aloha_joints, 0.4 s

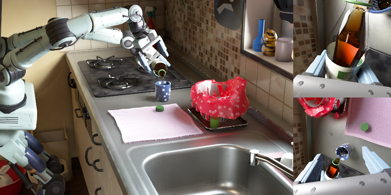R joints 42 37 73 75 -66 68 -86, 522 -262 201, 44 4 -90, -84 -35 -43, 94. L joints -58 77 -73 60 34 31 100, 605 -68 102, 71 9 -69, -70 10 -71, 66. Torso joints 277. Camera 11 -2014 706, 24 91 -34, 96 -26 -2
[-1.017, 1.338, -1.283, 1.047, 0.592, 0.535, 1.746, 0.70, 0.726, 0.642, 1.278, 1.309, -1.145, 1.189, -1.497, 1.00, 0.277]

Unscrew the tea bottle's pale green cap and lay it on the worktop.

[-1.021, 1.341, -1.293, 1.043, 0.584, 0.547, 1.749, 0.65, 0.727, 0.642, 1.278, 1.310, -1.145, 1.188, -1.497, 1.00, 0.277]
